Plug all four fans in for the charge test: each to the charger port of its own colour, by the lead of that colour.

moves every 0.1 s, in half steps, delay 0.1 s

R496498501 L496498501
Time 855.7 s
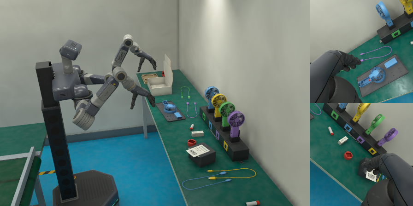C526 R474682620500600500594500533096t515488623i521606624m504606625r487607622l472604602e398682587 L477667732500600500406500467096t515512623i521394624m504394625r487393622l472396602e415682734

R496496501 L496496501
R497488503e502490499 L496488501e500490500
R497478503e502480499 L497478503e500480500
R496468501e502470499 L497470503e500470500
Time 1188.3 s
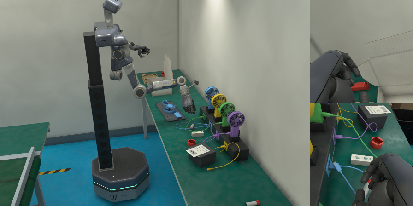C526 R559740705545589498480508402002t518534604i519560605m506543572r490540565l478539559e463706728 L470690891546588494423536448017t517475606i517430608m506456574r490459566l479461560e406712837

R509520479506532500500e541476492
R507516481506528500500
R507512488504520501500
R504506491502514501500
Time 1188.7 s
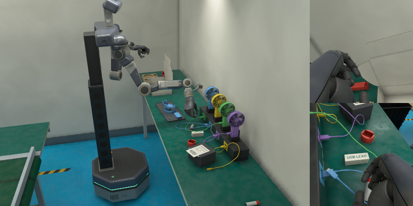C526 R562744700544589493458513410008t517531606i518563608m506543575r490540566l478539560e471701727 L470690891546588494423536448017t517475606i517430608m506456574r490459566l479461560e406712836

R499502496502506499500
R498500499
hold
hold
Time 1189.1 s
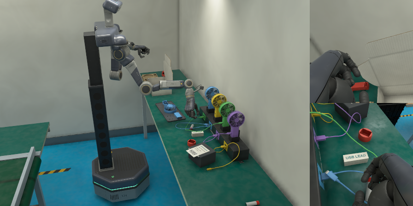C526 R562745699544590492454514412008t517531606i518564608m506543575r490540566l478539560e474700727 L470690891546588494423536448017t517475606i517430608m506456574r490459566l479461560e406712836

R505506496
R514514492501502502500
R521522488
R523528485
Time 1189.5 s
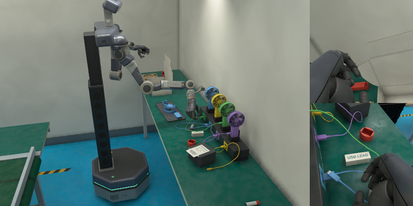C526 R564748698543590491454514412008t517531606i518564608m506543575r490540566l478539560e476698727 L470690891546588494423536448017t517475606i517430608m506456574r490459566l479461560e406712836

R521534486
R520534488
R512528492
R507522496
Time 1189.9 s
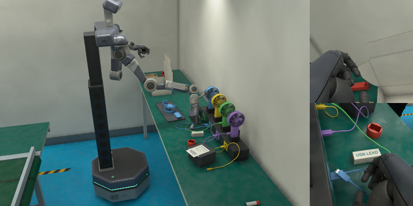C526 R569755695543590491454514413008t517531606i518564608m506543575r490540566l478539560e482694727 L470690891546588494423536448017t517475606i517430608m506456574r490459566l479461560e406712836

R501518498
R499512498
R498504499
hold
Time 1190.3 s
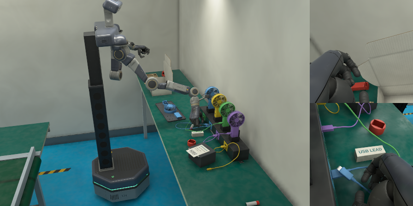C526 R570759694543590492454514412008t517531606i518564608m506543575r490540566l478539560e485691728 L470690891546588494423536448017t517475606i517430608m506456574r490459566l479461560e406712836

Rt500504500i500496500
Rt500505500i501495500
Ri501495500
Ri501495500
Rt500501500i500495500
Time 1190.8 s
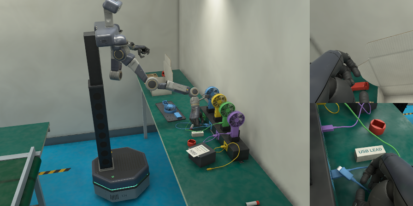C526 R570759694543590492454514412001t517535606i518559608m506543574r490540566l478539560e485691728 L470690891546588494423536448017t517475606i517430608m506456574r490459566l479461560e406712836

Rt500501500i500495500
Rt500502500i500495500
Rt500503500i501495499
Rt500503500i501495499
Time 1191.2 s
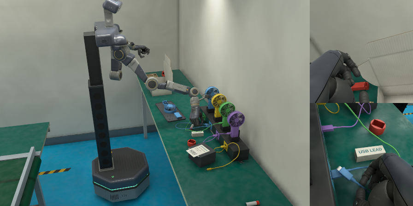C526 R570759694543590492454514412000t517537607i519554609m506543574r490540566l478539560e485691728 L470690891546588494423536448017t517475606i517430608m506456574r490459566l479461560e406712836

Rt500504499i501495498
Rt500505499i501495498
Rt500501499i500498499
Rt500504498i500496497m500501499r500500499l501500499
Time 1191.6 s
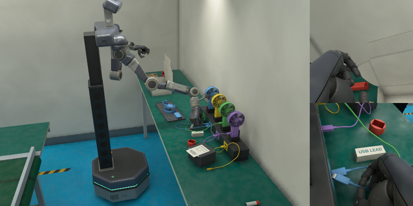C526 R570759694543590492454514412000t517538607i519552609m506543574r490540566l478539560e485691728 L470690891546588494423536448017t517475606i517430608m506456574r490459566l479461560e406712836

Rt501506496i501493495m500500497r500500497l501500497
Rt501508496i502492495
R497490503t501507496m500500497r500500497l501500497
R493482506m500500497r500500497l501500498
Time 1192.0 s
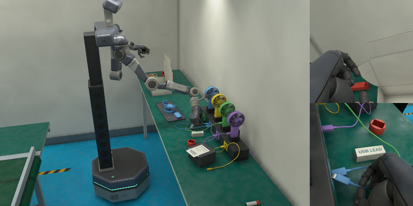C526 R570759694543590492454514412000t518538606i520552608m506543572r490540564l479539557e485691728 L470690891546588494423536448017t517475606i517430608m506456574r490459566l479461560e406712836

R484472511498496501500m500500497l501500498
R475466515496492501500m500500497r500500497l500500498
R474468518496490501500m500500497l500500498
R477478515496492501500m500500497r500501497l500500498
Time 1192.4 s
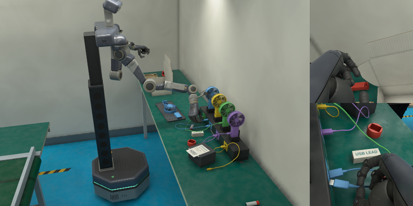C526 R567754697543590492456512411000t519538606i523551608m506543568r490540561l479539555e479696727 L470690891546588494423536448017t517475606i517430608m506456574r490459566l479461560e406712836

R486488510m500500497l500501498
R495496504498498501500m500500497r500501498
R498498501m500501498l500501499
Rr499501499l500501499
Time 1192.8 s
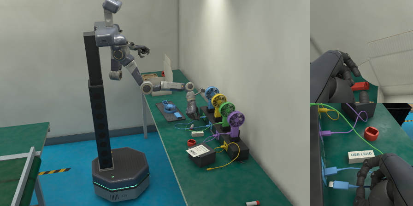C526 R564751699542590491460510409000t519538606i523551608m506543564r490541558l479540552e475699728 L470690891546588494423536448017t517475606i517430608m506456574r490459566l479461560e406712836

Rm500501499r499501499
R496498501500498500500l500501499
R487494504500492500500r500501499
R475490507499484502500
